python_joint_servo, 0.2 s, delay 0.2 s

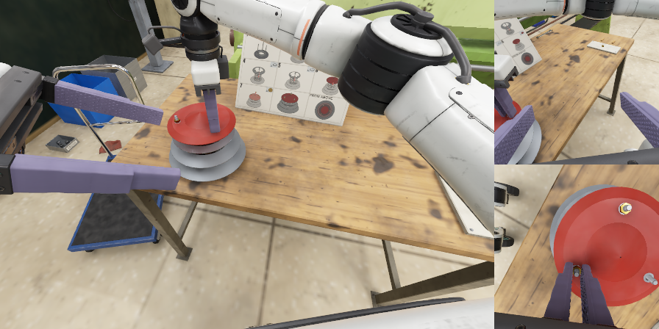R joints 97 -4 -86 46 92 -98 138, 558 20 156, 0 0 -100, 100 5 0, 12. L joints 45 39 -6 135 -80 90 4, 349 79 298, 20 -83 -52, -95 -29 8, 128. Torso joints 369. Base. Camera 147 -10 474, 64 -8 -76, -13 -99 0
right.servo_j([1.696, -0.073, -1.493, 0.810, 1.614, -1.707, 2.416])
right.gripper.move(0.012)
left.servo_j([0.783, 0.675, -0.099, 2.357, -1.399, 1.579, 0.077])
left.gripper.move(0.128)
torso.move(0.369)
base.move(0.000, 0.000, 0.000)

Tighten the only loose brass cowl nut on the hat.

right.servo_j([1.699, -0.073, -1.491, 0.811, 1.614, -1.709, 2.433])
right.gripper.move(0.024)
left.servo_j([0.782, 0.675, -0.098, 2.359, -1.399, 1.579, 0.077])
